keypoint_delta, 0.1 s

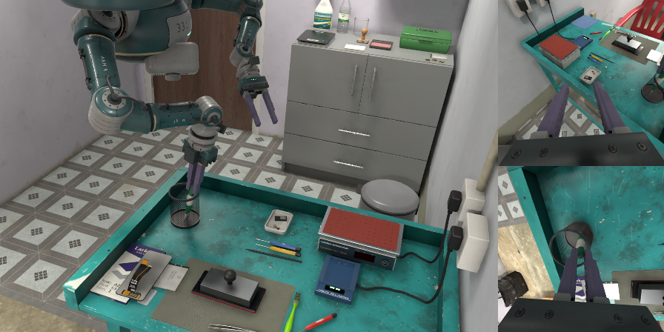R -121 677 993, -18 98 7, 79 19 -59, 10. L 70 571 1184, 34 57 -75, -91 0 -41, 42. Camera 1497, 2 52 85, 100 -4 0

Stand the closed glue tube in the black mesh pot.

R500502499504502498497500503 L500500500
